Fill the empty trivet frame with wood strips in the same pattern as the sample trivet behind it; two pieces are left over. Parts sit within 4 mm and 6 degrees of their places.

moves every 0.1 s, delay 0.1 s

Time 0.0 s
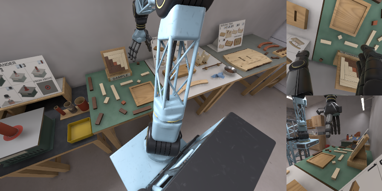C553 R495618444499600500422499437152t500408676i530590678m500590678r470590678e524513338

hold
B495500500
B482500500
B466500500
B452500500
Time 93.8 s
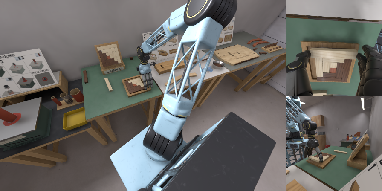C553 R502672427500600499539499408144t500414676i530595676m500582679r470595676e553528356

R499508500
R498506499
R497503498
R497501498
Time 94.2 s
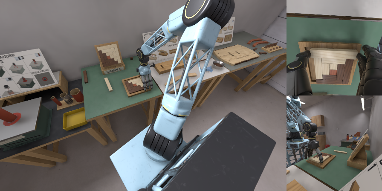C553 R501675427500600500538500408144t500414676i530595676m500582679r470595676e552529358

R498501499
R499503500499500500500
R499504500
R499505500498500499500
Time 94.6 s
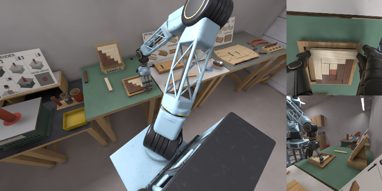C553 R500676427500600499538499408144t500414676i530595676m500582679r470595676e552529358

R499505500
R499504500
hold
R500500500500500500500
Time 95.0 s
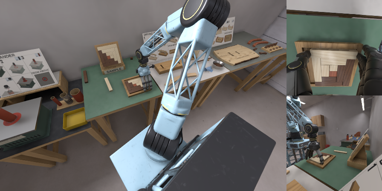C553 R500678427501600497538497408144t500414676i530595676m500582679r470595676e551531361

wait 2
Rt500506502m500491502
R500499500t500501500m500500501
Rt500499500m500501500
hold
Rt500499500m500499500
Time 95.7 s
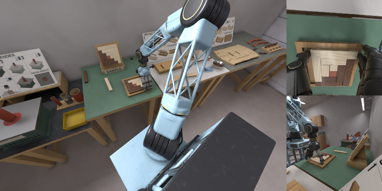C553 R500678427501600497538497408147t500414676i530595676m500584679r470595676e551531361

R500499499t500499500m500501500
R500496499t500496500i500502499m500505500r500502499
R500492500t500496500i500515492m500505500r500514492
R499486500t500497500i500517491m500504500r500517491
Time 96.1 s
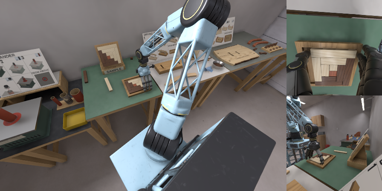C553 R500677427501600497538497408152t500411676i530595676m500586679r470596676e551530360

R499481500t500498500i500516490r500516490
R500481500i500516489r500514490
R500486500i500513490r500512491
R500493500
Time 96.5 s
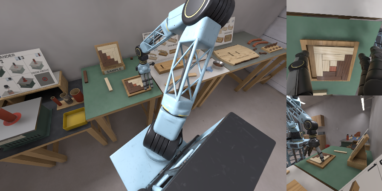C552 R500671427502600498538497408152t500407676i530616664m500590678r470615664e551527357

Ri500503497r500505496
Ri500504496
hold
Ri500505496
Rt500498499m500502499
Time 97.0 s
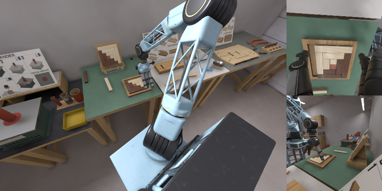C553 R500669427501600497538497408152t500407676i530621660m500590679r470624657e551527355

Rt500491495i500502498m500509495r500499501
Rt500482488i500499500m500519489r500498501
Rt500477483i500499500m500519488r500500499
Rt500480484i500498501m500519487r500496502
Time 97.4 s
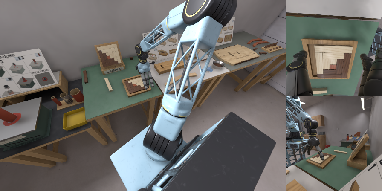C553 R500669427501600497538497408152t500400672i530624658m500599674r470623658e551527355

Rt500488489i500496502m500512490r500496501
hold
Rr500499500
Rm500502499
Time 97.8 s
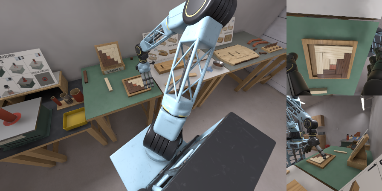C553 R500669427501600497538497408152t500382657i530619660m500617661r470618660e551527355

R498499500t500503503i500496502m500496502r500496502
R493499500500500501500t500504505i500494503m500494503r500494503
R482498500499500502500t500504504r500494503
R468498499499501503500t500505504i500495502m500495503r500495503
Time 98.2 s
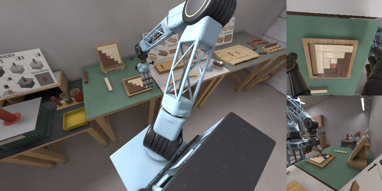C553 R498669427501600497538497408152t500383659i530614663m500612663r470613663e551527356

R452498499498501504500t500503502i500500499m500500501r500499500
R437499498498501505500t500503502i500501500m500499500r500499500
R428500498497501506500t500500501i500499501m500499501r500500501
R424500498498502507500t500503503i500497503r500498502
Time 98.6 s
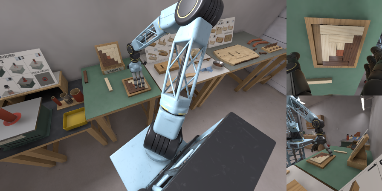C553 R478668426495600494537497407152t500387661i530613663m500610665r470610664e546529361

R424500498498502507500t500502501i500497502m500498502r500499501
R425500498498502507500t500503502m500499501r500499501
R425501498497501507500t500501501i500499501r500499501
R425502498497501508500
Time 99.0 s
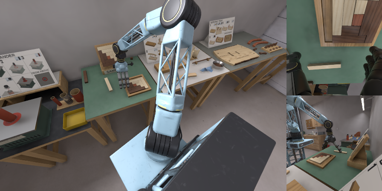C553 R448668425487599491535496406152t500389663i530609666m500608666r470609666e535535371

R430503498498501507500
R439504499498502506500
R453503498499502505500
R469503499499501504500
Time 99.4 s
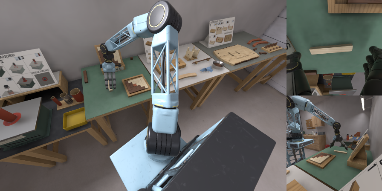C552 R421669424479597487533495406152t500389664i530609666m500609666r470608666e523544380

R484502500500500503500
R494501501
hold
hold
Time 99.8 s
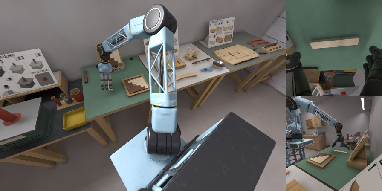C553 R414670424476596487533495406152t500389664i530609666m500609666r470608666e519547382

hold
hold
R500505499
R499512499
R499520499
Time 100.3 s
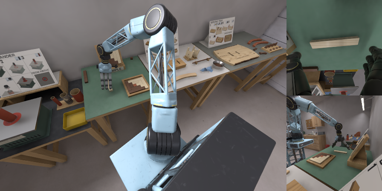C553 R414670424476596487533496406152t500389664i530609666m500609666r470608666e519547383

R499524500
R499522500
R500517500
R500509500
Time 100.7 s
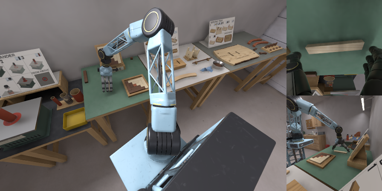C553 R414679423476596487533495406152t500389664i530609666m500609666r470608666e517551386

hold
hold
hold
Rt500504503i500495504m500496503r500496503
Rt500507505i500491506m500493505r500493505
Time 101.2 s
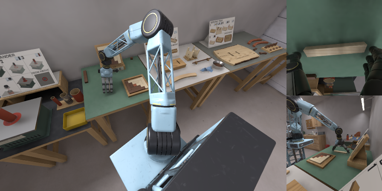C553 R414681423476596487533496406152t500389664i530609666m500609666r470608666e517552386

Rt500510507i500489507m500490507r500490507
Rt500512508i500488507m500489507r500489507
Rt500511507i500488506m500488507r500488507
Ri500502499m500489505r500489505
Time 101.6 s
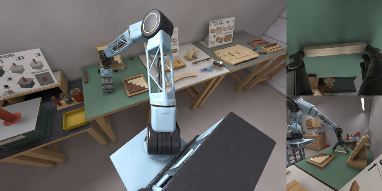C553 R414681423476596487533496406152t500398670i530598673m500599673r470599673e517552386

Rt500499499m500490503r500490503
Rt500503501i500498501m500503499r500503499
Rt500506503i500492504m500504499r500504499
Rt500510505i500490505m500502500r500502500
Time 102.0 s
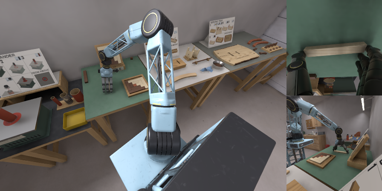C553 R414681423476596487533496406152t500400672i530600673m500588678r470588678e517552386

R500497500t500510505m500498501r500498501
R500492500t500513506i500488506m500495503r500494503
R501484500500501500500i500486506m500495502
R502477501500502500500t500510505i500484507
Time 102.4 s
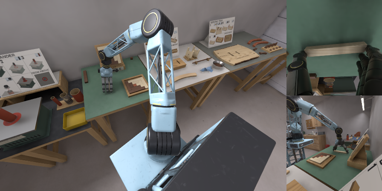C553 R414680423476596487533496406152t500404674i530600673m500590678r470589678e517551386

R507475504500506499500t500509504
R515479508500512497500
R526486513500521496500
R536493519500531495500
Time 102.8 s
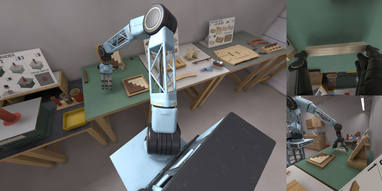C553 R417671425476597489525495403152t500404674i530600673m500586679r470586680e519545381

R546498523500538495500
R551499526501542496500
R553499527502544497500
R554498528503545498500t500508504i500483507
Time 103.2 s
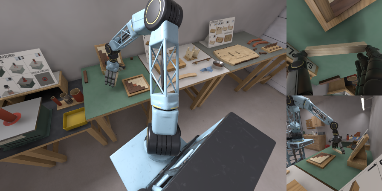C553 R434670434480598500476495403152t500404674i530600673m500586679r470586680e520536372

R553500527503545500500
R553500527504544501500
R550502525504541502500t500511504i500483507m500499501r500498500
R542502522504535503500t500511504i500497501m500498501r500497500
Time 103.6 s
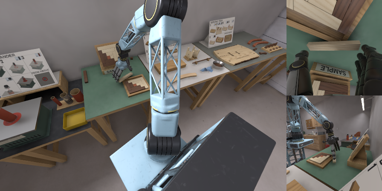C553 R455670446484598515423497436152t500408676i530588679m500586679r470586680e518528363

R532504516504527503500i500501500r500498500
R522503511503518502500t500506502i500501500m500497500r500499500
R510501505502509500500
hold
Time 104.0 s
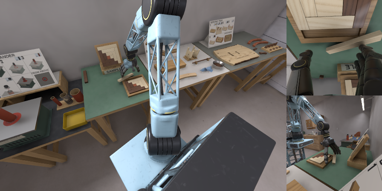C553 R469671453488596525404495472142t500418680i530585680m500584680r470583680e516526360

Rt500493496i500501498m500503498r500502498
R500500500500500500500t500494496i500500498m500502498r500501498
Ri500499498
Rt500499499i500501500
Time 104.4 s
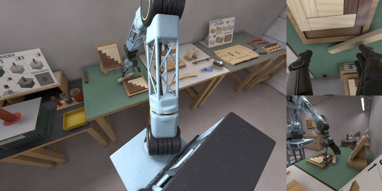C553 R470671454489596525403496474145t500416678i530584679m500584679r470583679e515526360

R499498499t500496499i500505499m500504499r500504499
R498496499499499500500t500486494i500514494m500514494r500514494
R492494498495494498500t500479489i500520489m500522489r500522489
R483493496489487496500t500481489i500519489m500520489r500520489
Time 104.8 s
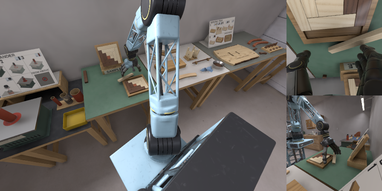C553 R470670454489596525404496474152t500410675i530590677m500589677r470588677e515526360

R473493494483480496500t500486492m500512493
R467493492479475496500
R471496492480477498500r500502499
R478499494485483499500t500499499
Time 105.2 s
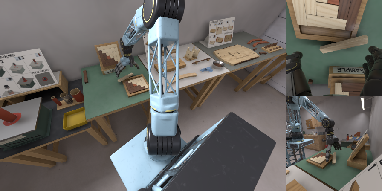C552 R461667451491600503412493452152t500391665i530608666m500608667r470608666e517532368

R489500496492491500500
R495499499496496500500
hold
R500500500
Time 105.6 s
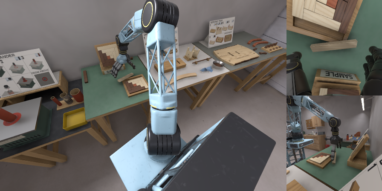C553 R455667448492599488421487440152t500390664i530609666m500608666r470609666e516539375

hold
hold
hold
R500506500501500501500
R500512500501500502500
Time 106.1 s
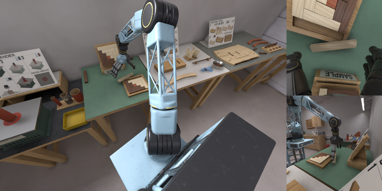C553 R455667448492599487421486440152t500390664i530609666m500608666r470608666e516539375

R500521499
R500524500500500501500
R500523500500500501500
R500517500
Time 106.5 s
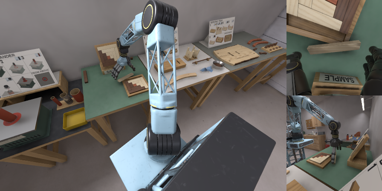C553 R455674448491599488422485440152t500390664i530609666m500608666r470608666e516542378

R501509499
hold
R500500500
hold
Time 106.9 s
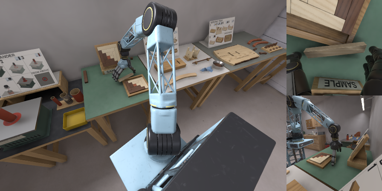C553 R455679448490599488422485440152t500390664i530609666m500608666r470608666e517544380

hold
Rt500503502i500497502m500497502r500497502
Rt500506505i500493505m500493505r500494505
Rt500509507i500490507m500490507r500491507
Rt500511508i500489508m500489508r500489508
Rt500512507i500489507m500489507r500488507
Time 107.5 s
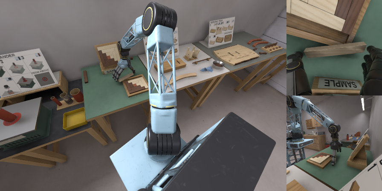C553 R455679448490599488422485440152t500394668i530603670m500602671r470603670e516544379

Rt500513505i500489505m500489505r500488505
Rt500502501i500499500m500489503r500488503
Rt500503502i500495503m500501500r500501500
Rt500506503i500491504m500502499r500503499
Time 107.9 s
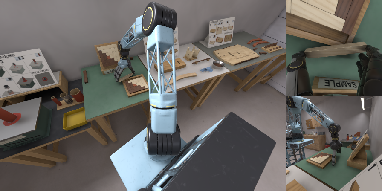C553 R455679448490599488422485440152t500402672i530600673m500588678r470588678e516544379

R500500500t500511505i500489505m500501500r500502500
R500497500m500498501r500498501
R500492500t500513506i500486506m500495503r500495503
R500484500500501500500
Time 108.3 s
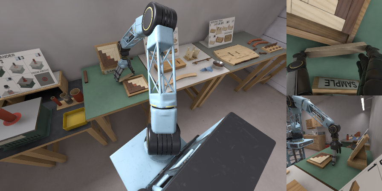C553 R455679448490599488422485440152t500402673i530599674m500590678r470591677e516543379

R502477501501502500500t500511505i500485507
R508476502505506500500
R517482504510512500500
R526492507515519500500t500509504i500483507
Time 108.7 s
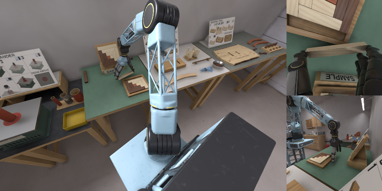C553 R456671449490599491420486442152t500404674i530601673m500585680r470586680e517539375

R532502509519525502500
R530507508519524503500
R523507505514517503500
R512504503508509502500
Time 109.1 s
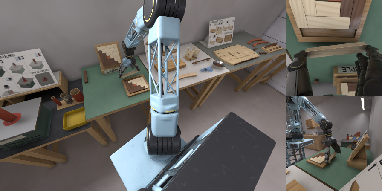C552 R467671453489598517406495467152t500403674i530600674m500585680r470586680e517528363

R506502502504504501500
hold
hold
R500501500500500499500
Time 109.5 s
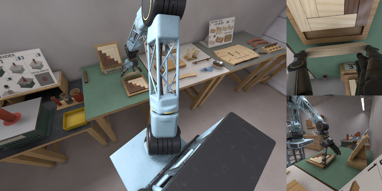C553 R470671454488596525403495475152t500403674i530600674m500585680r470586680e516526360

R500500500
hold
Rt500509504i500482507
hold
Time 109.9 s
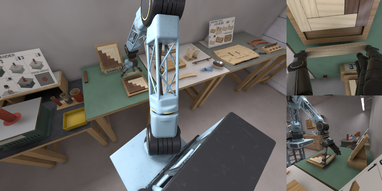C553 R470672454489596525403496475152t500403674i530600674m500585680r470586680e515526360

hold
R502502494
R505504489500501500500
R507505483500502501500
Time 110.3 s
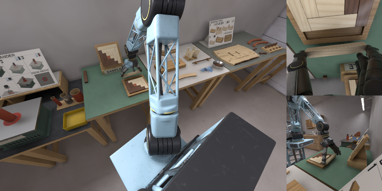C553 R471672453489596525403496475152t500402673i530599674m500585680r470586680e515526360

R508506481500502501500
R509506482500502500500
R508504486500501500500
R505503491
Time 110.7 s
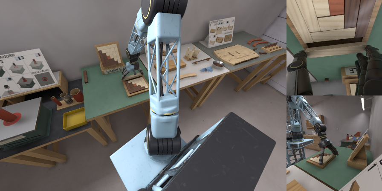C553 R474674446489596526403495477152t500402673i530599674m500585680r470586680e515524357

R504503493
R502502496
R501501497
R501502499501500498500
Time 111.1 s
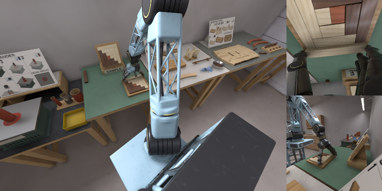C553 R475675443489596526403495478152t500402673i530599674m500585680r470586680e516523356

R499503499501500496500
R497502498
R497500498
R499501499t500509504i500482508
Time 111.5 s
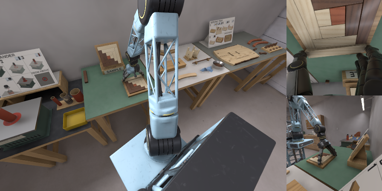C553 R475676443492596527403498477152t500402673i530599674m500585680r470586680e512523355

R499503500500500501500
R500503500499501502500
R501502500499501502500
hold
